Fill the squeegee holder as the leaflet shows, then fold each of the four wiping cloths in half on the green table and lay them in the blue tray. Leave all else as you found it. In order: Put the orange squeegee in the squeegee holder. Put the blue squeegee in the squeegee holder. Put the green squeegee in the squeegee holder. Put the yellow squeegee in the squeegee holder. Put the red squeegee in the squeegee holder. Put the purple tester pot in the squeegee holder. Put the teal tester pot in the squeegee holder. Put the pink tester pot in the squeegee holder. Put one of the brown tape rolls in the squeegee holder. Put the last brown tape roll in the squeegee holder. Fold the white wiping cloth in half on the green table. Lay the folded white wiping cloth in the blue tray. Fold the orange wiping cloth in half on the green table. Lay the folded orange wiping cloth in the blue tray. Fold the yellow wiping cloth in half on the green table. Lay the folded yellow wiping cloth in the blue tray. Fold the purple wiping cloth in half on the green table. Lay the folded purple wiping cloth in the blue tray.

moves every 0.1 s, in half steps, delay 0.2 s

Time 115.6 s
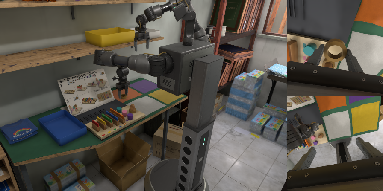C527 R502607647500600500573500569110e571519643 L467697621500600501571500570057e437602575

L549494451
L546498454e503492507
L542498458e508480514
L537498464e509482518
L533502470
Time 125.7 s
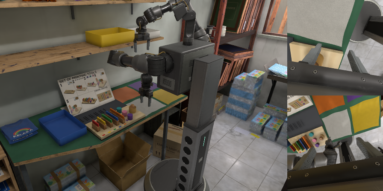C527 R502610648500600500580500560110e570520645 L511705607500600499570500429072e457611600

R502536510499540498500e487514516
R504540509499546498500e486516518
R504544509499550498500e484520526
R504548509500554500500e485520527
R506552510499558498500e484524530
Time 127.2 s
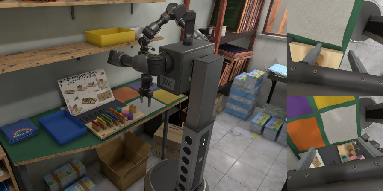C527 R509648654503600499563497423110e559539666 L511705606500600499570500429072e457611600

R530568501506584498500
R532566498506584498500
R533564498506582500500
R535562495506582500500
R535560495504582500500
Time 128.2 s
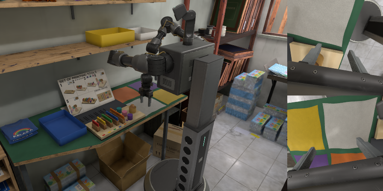C527 R525679652505600501433504425110e552565683 L511705607500600499570500429072e457611600

R536544488505572502500e497558520
R534542487503570503500e498556518
R533538485503566503500e500552517
R531536486503564501500e502554516
R530534484501560502500
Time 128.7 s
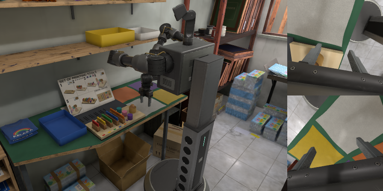C527 R533691649504600502402504478110e551578688 L511705607500600499570500429072e456611600

R529530486501558504500
R529528486501554504500e500540506
R526524485501550502500e504542509
R523522487501546502500e502544506
R520520486501542502500e505540507
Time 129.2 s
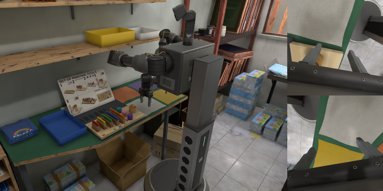C527 R541699646503600501404502528110e552590691 L511705607500600499570500429072e457611600

R519516488499538503500
R517514489499534503500
R515512490501530502500 L500498500
R513512490501526502500
R510508492499522503500e506520504
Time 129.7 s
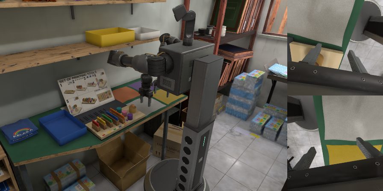C527 R545703643501600500419501558110e553599693 L511705607500600499570500429072e456611601

R507506495498516501500e509518505
R507504495498512501500e505512502
R506504498500508500500e499506498
Re500504500
hold
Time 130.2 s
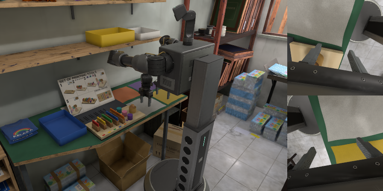C527 R547705641500600500429500571110e554603693 L511705607500600499570500429072e456611600

hold
hold
R500506500500500500460 L500506500500500500494
R500512500500500500460 L500514500
R500522500500500500460 L500522500
R500528500500500500460 L500528500500500500494
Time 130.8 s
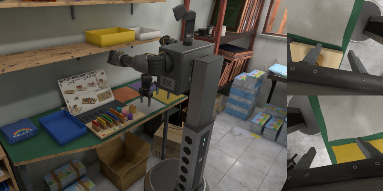C527 R548705641500600500430500571110e554604693 L511705607500600499570500429072e456611600

R500536500500500500460 L500534500
R500540500500500500470 L502540499502500499494
R500540500 L502540499
R500538500 L500540500500500500494
R500534500 L500534500
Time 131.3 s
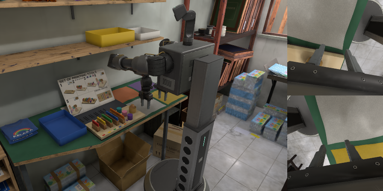C527 R548713641500600500430500571044e555611693 L511712607500600500570500429054e457618599

R501530502 L500530500500500500494
R502524499 L500524500
R500520500e511526502 L500520500
R500516500e515528505 L500514500
R500512500e516526507 L500512500
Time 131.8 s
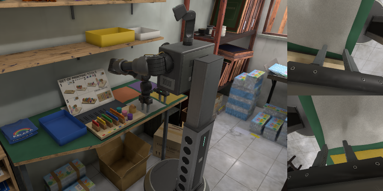C527 R548721641500600500430500571040e556618693 L511721607500600499570500429042e457625597

hold
L502502499500500500497
L502500499500500500497
hold
hold
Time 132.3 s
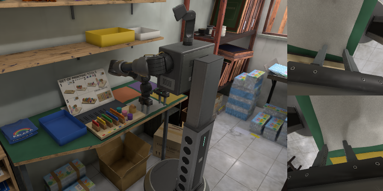C527 R548723641500600500430500571040e559623693 L511723607500600500570500429042e457627597

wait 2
R500500500 L500500500
R500502500 L500502500
R500504500 L500504500
R500506500 L500504500
R500506500 L500504500
R500506500 L500506500
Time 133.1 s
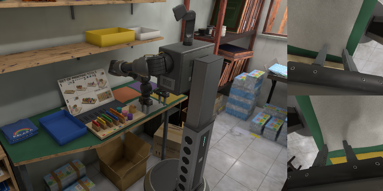C527 R548724641500600500430500571040e559623693 L511724607500600500570500429039e458627597

R502504499 L500506500
R502504499 L500504500
R500504500 L500502500
L500502500
hold
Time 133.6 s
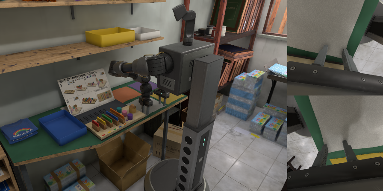C527 R548725641500600500430500571040e559625693 L511725607500600500570500429039e458628596

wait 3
R500502500 L500502500
R500504500 L500504500
R500506500 L500506500
R500506500 L499506498
hold
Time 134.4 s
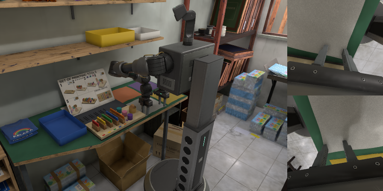C527 R548726641500600500430500571040e559625693 L511726607500600500570500429039e458629596

hold
L500504500
R500504500
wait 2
R500504500500500500497 L500504500500500500497
hold
R500504500500500500497 L500504500500500500497
hold
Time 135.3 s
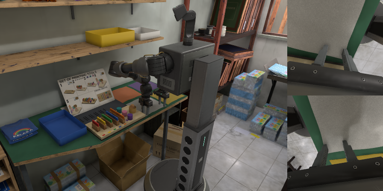C527 R548726641500600500430500571038e559625693 L511726607500600500570500429037e458629596

R500504500500500500497 L500504500500500500497
hold
R500504500500500500497 L500504500500500500497
hold
R500504500500500500497 L498506501500500500497
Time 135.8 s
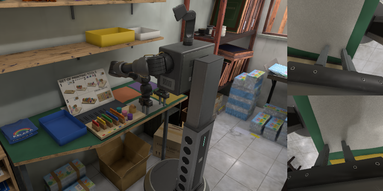C527 R548726641500600500430500571033e559625693 L511726607500600500570500429033e458629596

hold
R501506502500500500497 L498504501500498500497
hold
R501504502500500500497 L500504500500500500497
hold
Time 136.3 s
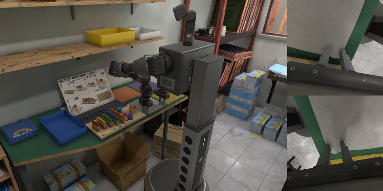C527 R548726641500600500430500571027e559625693 L511726607500600500571500429026e458629596

R501504502500500500497 L499506498500500500497
hold
R500504500500500500497 L499504498500500500497
hold
R498506501500500500497 L497504499500500500497
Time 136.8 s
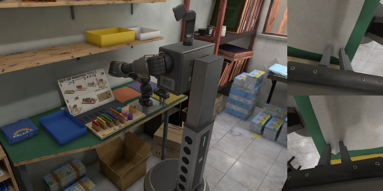C527 R548726641500600500430500571022e559625693 L511726607500600500571500429022e458629596

hold
R501504502500500500497 L499506498498500501497
hold
R501504502500500500497 L499504498498500501497
hold
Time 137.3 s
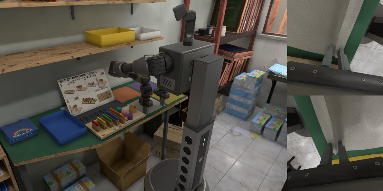C527 R548726641500600500429500571016e559625693 L511726607500600500571500429016e457629596

R500504500500500500497 L499506498500500500497
hold
R500504500500500500497 L499504498500500500497
hold
R501506502500500500497 L501506497497500499497
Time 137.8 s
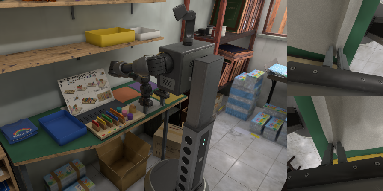C527 R548726641500600500429500571011e559625693 L511725607500600500571500429012e458629596

hold
R501504502 L501504497
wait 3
L501506497
hold
hold
L501504497
hold
hold
L501506497
hold
hold
L501504497
hold
L501506497500500500497
hold
hold
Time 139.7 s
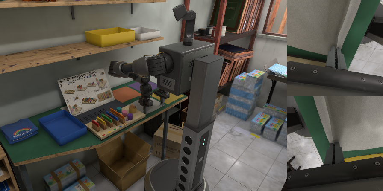C527 R548726641500600500429500571002e560625693 L511726607500600500571500429003e457629596

L501506497498500501508
hold
hold
R499500503 L501500497499500498490
R499494503 L501494497
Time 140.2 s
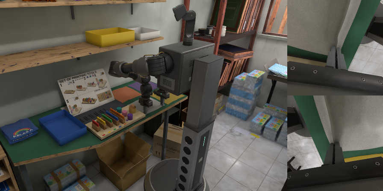C527 R548726641500600500429500571002e560625693 L511726607500600500571501429003e458629596

R501484502 L501484497
R501474502 L499476498498502501500
R503466501 L501468497
R503460501 L502462495
R504454499501500497500 L502454495
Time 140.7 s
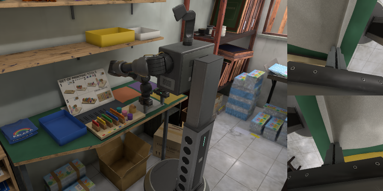C527 R548723641500600500430500571002e559623694 L511723607500600500571500429002e457627596

R504448499 L501448497
R504442499 L502442495
R506440498 L502440495
R507438495 L505438496e506430521
R507438495 L503438497e511416523
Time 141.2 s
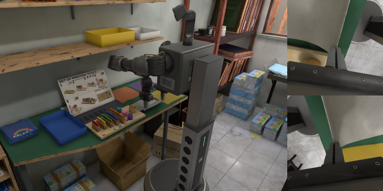C527 R548711641500600500429500571002e557614694 L512711606500600500570500429002e457618599

R505438496 L502438495e510414520
R505440496 L504438494
R505440496e493434492 L504438494
R503438497 L503438497
R504440499 L501440497
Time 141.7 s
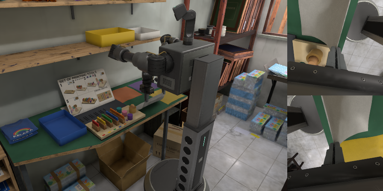C527 R549696640500600500429500571002e555599694 L513696605500600500570500429002e459600603

R504442499 L501442497
R504446499 L501446497
R502452499 L502452499
R501458497e507444491 L502458499
R501464497e501408470 L501464497
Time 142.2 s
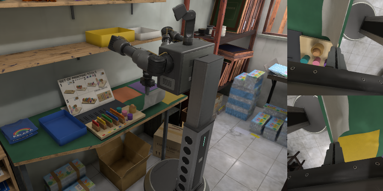C527 R550681640500600500429500571002e555584693 L513681604500600500570500429002e459585602

R501470497e497376443 L499470498
R500474500e497370426 L499476498
R500480500e498394430 L501482497
R500484500e499424442 L502486499
R501492502e500460466 L500492500
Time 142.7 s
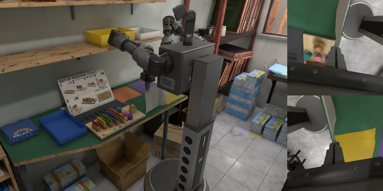C527 R550672639500600500429500571002e555560683 L514672604500600499570499429002e459576600

Re501484487
hold
hold
hold
hold
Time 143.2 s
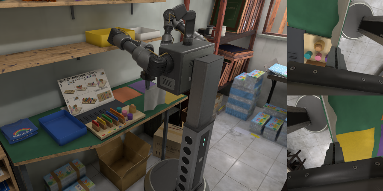C527 R550670639500600500429500571002e555550675 L514670604500600499570499429002e460574600

hold
hold
hold
L500500500
hold
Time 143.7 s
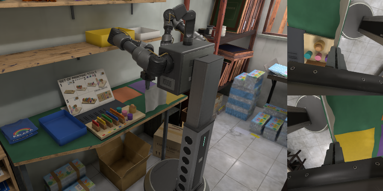C527 R550670639500600500429500571002e555550675 L514670604500600499570499429002e460574600

hold
hold
hold
hold
hold
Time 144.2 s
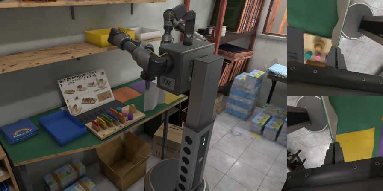C527 R550670639500600500429500571002e555550675 L514670604500600499570499429002e460574600

hold
hold
hold
hold
hold
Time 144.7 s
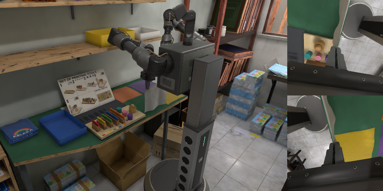C527 R550670639501600500429500571002e555550675 L514670604500600499570499429002e460574600

hold
hold
hold
hold
hold
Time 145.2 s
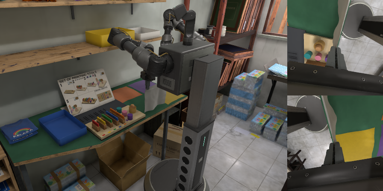C527 R550670639501600500429500571002e555550675 L514670604500600499570499429002e460574600

hold
hold
hold
hold
R497502503 L496504501
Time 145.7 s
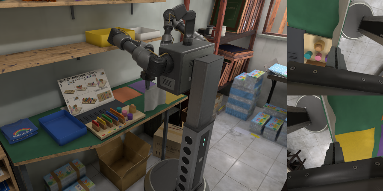C527 R550670639501600500429500571002e555550675 L514670604500600499570499429002e460574600

R494506507 L493506505
R489512511 L489510511
R487516516 L485514517
R482518520e502530527 L482520520
R476522522e506542538 L478524521
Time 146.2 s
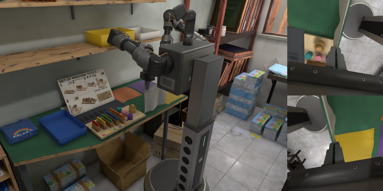C527 R549672640501600500429500571002e555552676 L513671605500600499570499429002e459575599

R473524525e509552544 L475526525
R472526526e509554544 L472526526
R472526526e506548536 L472526528
R472528528e506548532 L474528527
R474530527e508550531 L473528525
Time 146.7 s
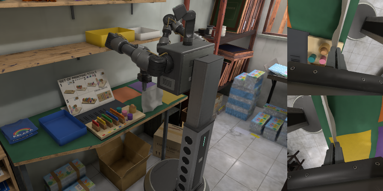C527 R543677646501600500429501571002e557562685 L507677611500600499570499429002e455581597

R473530525e505546524 L473530525
R475530525 L473530525
R475530525 L475532525
R475532525e501540514 L477534524
R476534522e506552521 L477534524
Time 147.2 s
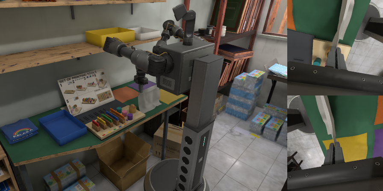C527 R537684653501600500429501571002e558573692 L501684617500600499570499429002e452588595

R477536524 L476534522
R477536524 L476534522
R477534524 L476536522
R476534522e501540508 L476536522
R476534522e508552514 L476536522
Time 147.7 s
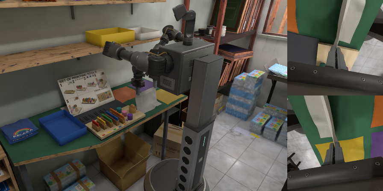C527 R531693659501600500429501571002e559583696 L495693623500600499570499429002e450595595

R476536522e504546509 L477534524
R479536523 L479534523
R478534521 L480534521
R479528519 L479530519
R482526515e501530502 L481526516e503512503
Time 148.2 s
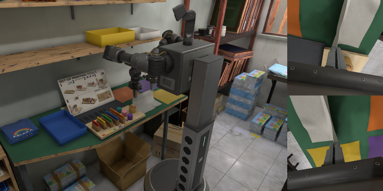C527 R525702664501600500429501571002e559594697 L489702629500600499570499429002e450601595

R486522514e506532504 L486520514e503504501
R490518513e507530506 L490518513e503510501
R491512510 L493514509
R494512507 L496512506
L495504504
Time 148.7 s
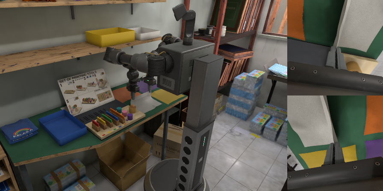C527 R521708668501600500429500571002e559601697 L485708633500600499570499429002e451605596

hold
hold
hold
R503500497 L505500496
R506502493 L509500490
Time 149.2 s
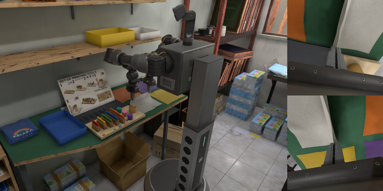C527 R520709669501600500429500571002e559602697 L484710634500600499570499429002e452606596

R511504489 L516502485
R516504485499500503500 L519502482
R521506481 L522506479502500499500
R522510479 L525508475
R523512476 L527512475
